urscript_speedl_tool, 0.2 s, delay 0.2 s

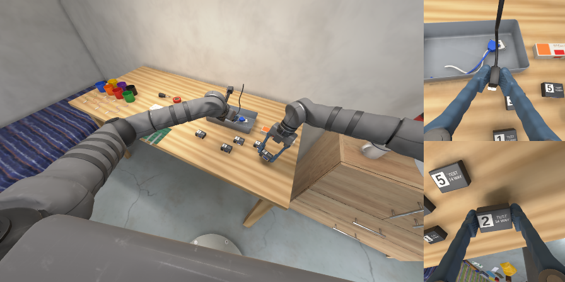R 268 564 397, -20 98 -6, 70 10 -71, 54. L 116 490 588, 45 70 56, 76 3 -65, 14. Camera 1423, 0 76 65, 100 0 0

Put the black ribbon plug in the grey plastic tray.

speedl(in_tool([-0.003, 0.018, 0.071, -0.16, 0.23, -0.30]), a=5) # right
rq_move(164) # right
speedl(in_tool([0.002, -0.118, 0.040, 0.05, -0.18, 0.70]), a=5) # left
rq_move(255) # left
